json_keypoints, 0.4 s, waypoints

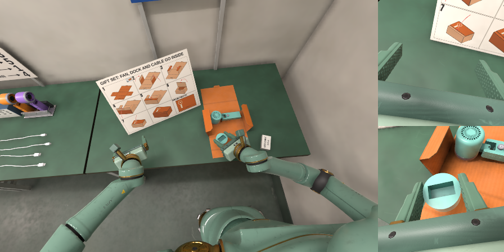R 490 104 81, 68 44 -58, 55 -84 1, 51. L 475 504 124, 76 31 -58, 37 -93 0, 110. Base. Camera 219 224 804, 43 3 -90, -6 -100 -6
{"right": {"points": [407.4, 51.6, 150.7, 470.3, 133.7, 80.4, 508.8, 74.6, 81.1]}, "left": {"points": [383.6, 467.0, 192.9, 498.8, 443.3, 123.7, 450.4, 564.0, 123.8]}, "base": [0.0, 0.0, 0.000]}

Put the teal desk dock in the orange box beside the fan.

{"right": {"points": [414.4, 51.2, 130.0, 479.7, 129.7, 60.0, 513.1, 78.6, 60.5]}, "left": {"points": [383.6, 467.2, 192.9, 498.8, 443.5, 123.8, 450.4, 564.1, 123.9]}}
